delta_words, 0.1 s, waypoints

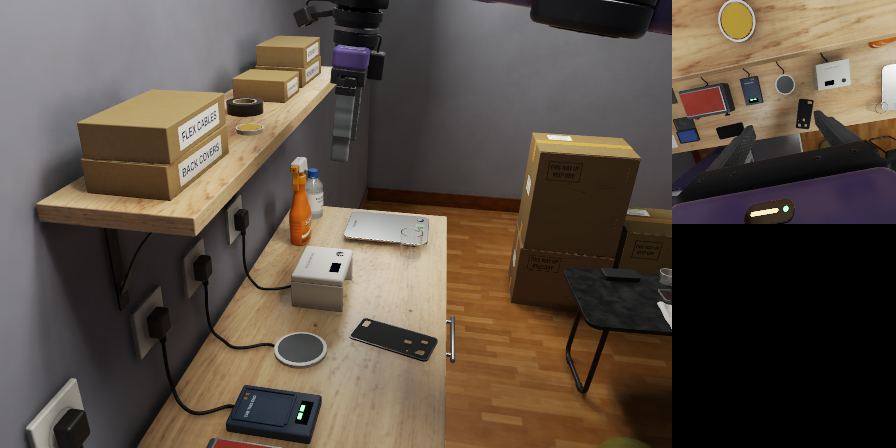R 16 249 813, -8 100 0, 14 1 99, 100. Camera 665, 1 43 90, 100 -1 0

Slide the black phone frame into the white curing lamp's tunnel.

R right 24 down 49 away 8 cw 2 tipright 1
